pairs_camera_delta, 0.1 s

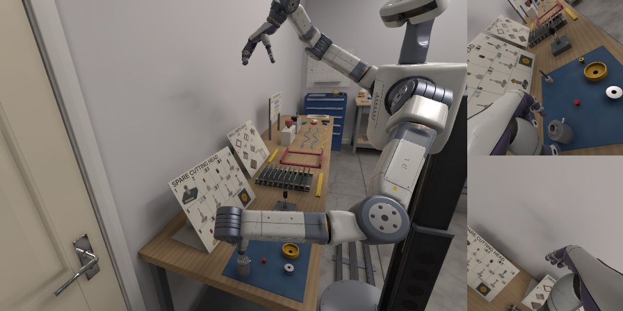R 100 -382 899, 5 93 37, -93 -9 37, 96, tips 15 -12 123, 21 106 124, 4 106 125, -13 107 122, -28 104 102. L 28 303 694, 6 93 37, -11 37 -92, 32, tips 15 -14 125, 15 -80 125, 6 -43 74, -10 -40 66, -21 -39 60. Camera 630, -5 -93 -37

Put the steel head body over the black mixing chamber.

R: position x=+0 y=+0 z=+0 | L: position x=+0 y=+9 z=+6 rotation rx=-0.2 ry=+0.0 rz=+0.1 thumb thumb_x=+0 thumb_y=+0 thumb_z=+0 index index_x=+0 index_y=+0 index_z=+0 middle middle_x=+0 middle_y=+0 middle_z=+0 ring ring_x=+0 ring_y=+0 ring_z=+0 little little_x=+0 little_y=+0 little_z=+0
